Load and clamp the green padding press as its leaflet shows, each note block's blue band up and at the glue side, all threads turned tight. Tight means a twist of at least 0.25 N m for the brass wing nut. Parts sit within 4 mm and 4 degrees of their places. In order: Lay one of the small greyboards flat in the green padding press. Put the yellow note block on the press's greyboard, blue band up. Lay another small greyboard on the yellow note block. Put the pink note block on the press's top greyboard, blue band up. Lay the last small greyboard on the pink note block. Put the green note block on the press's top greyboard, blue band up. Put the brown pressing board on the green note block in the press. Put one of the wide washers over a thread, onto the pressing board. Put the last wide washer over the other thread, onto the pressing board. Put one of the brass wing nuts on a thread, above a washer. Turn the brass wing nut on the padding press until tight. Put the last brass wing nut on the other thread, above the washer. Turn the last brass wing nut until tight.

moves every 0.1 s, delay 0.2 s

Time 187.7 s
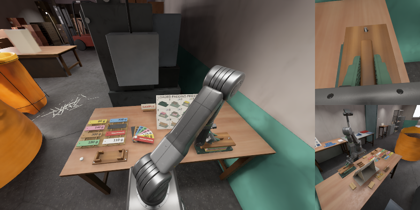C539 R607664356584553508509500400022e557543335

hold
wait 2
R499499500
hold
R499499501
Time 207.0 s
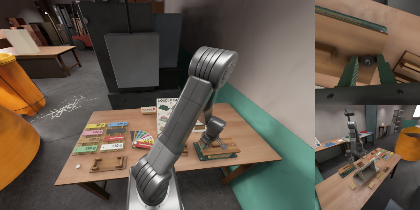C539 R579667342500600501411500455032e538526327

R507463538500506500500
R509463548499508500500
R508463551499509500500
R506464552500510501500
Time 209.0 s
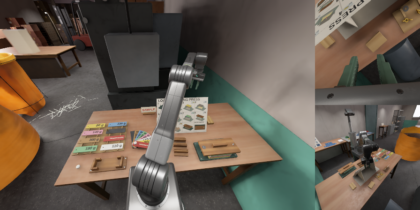C540 R575614445497600496415499552032e527554369

R458546506500521500500
R459548500499519500500
R461548495499517501500
R462549491500515501500
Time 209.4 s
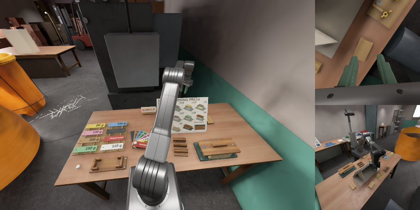C540 R557632453495600497438500579032e519556373

R463548488500514500500
R464547485500512500500
R468546483500510500500
R475536485500508500500
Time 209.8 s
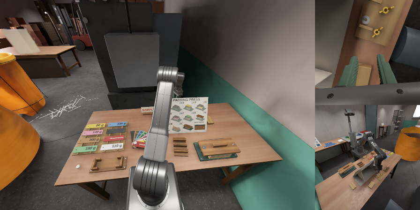C540 R539656450494600497461500592032e510556375

R482525489500505500500
R491512493
R497504497
hold
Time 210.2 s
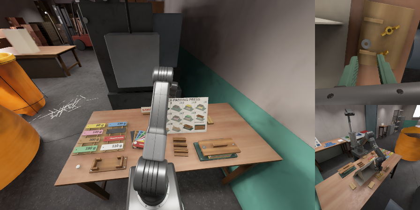C540 R530670445493600497470501595032e507557376

hold
R498511499
R497523498
R497527498
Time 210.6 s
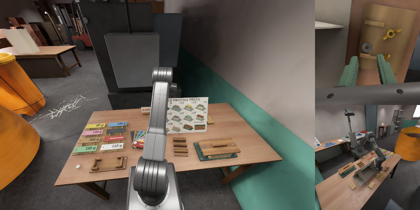C539 R529672444493600497470500595032e506557376

R498523498
R498521498
R498517498
R498510499
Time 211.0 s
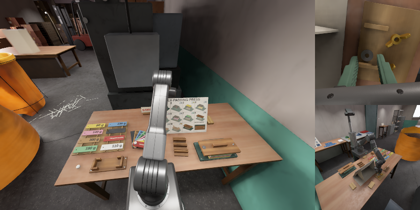C540 R528684444493600497470501595032e506564380

hold
R499500499500501500487
hold
hold
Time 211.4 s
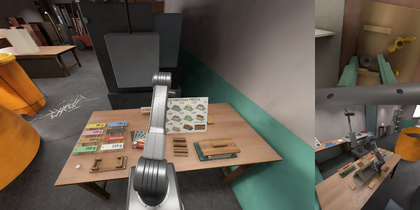C540 R528687444493600497470501595032e506565381

hold
hold
hold
hold
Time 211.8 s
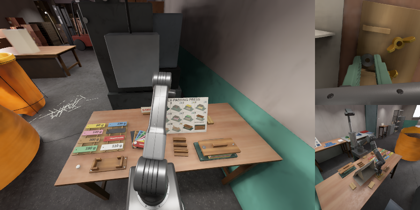C540 R528687444493600498471500596022e506565381

hold
R501486499
R505473501500499500500
R520465506501496500500
R535466511500493500500
R547467513500492500500
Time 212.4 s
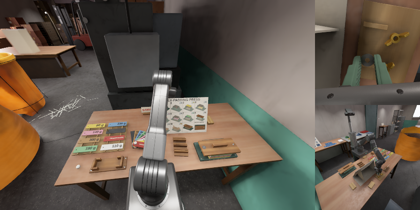C539 R531678445493600497468500595022e508561379

R552470512501490500500
R554470509501489500500
R555471506501488499500
R555472502501487499500
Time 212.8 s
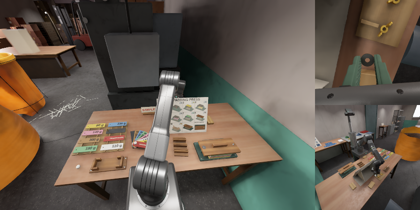C540 R550666450493600497457500590022e516563378

R556472500501486499500
R556473496501486499500
R556475492501485499500
R556476487501484499500
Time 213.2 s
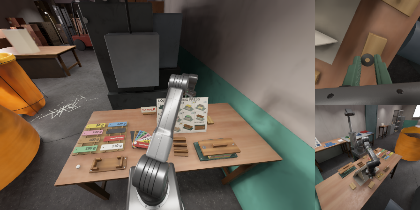C540 R574654451495600497440499580022e528568377

R555477482501483499500
R553480476501483499500
R551483469501482499500
R547487462500481499500
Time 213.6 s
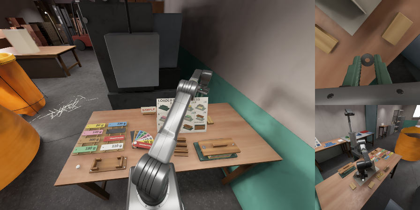C540 R599644444496600498422499563022e540575375

R543490456501481499500
R536495450501482499500
R531499445501482499500
R525503442501483499500
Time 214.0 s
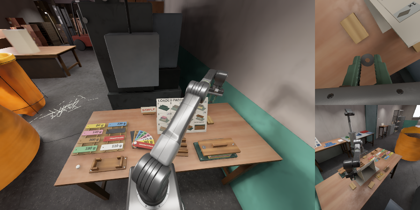C540 R619640427498600498408499539022e551573367

R520506441500484500500
R515508440500484500500
R512510439501485499500
R508511438501486499500
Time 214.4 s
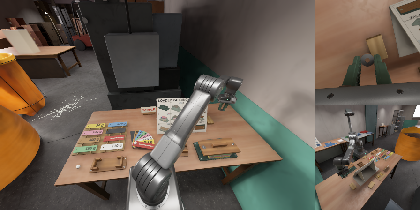C539 R629642403499600499401499515022e556559354

R505513439500487500500
R503515439500488500500
R501516439500489499500
R497516440500490499500
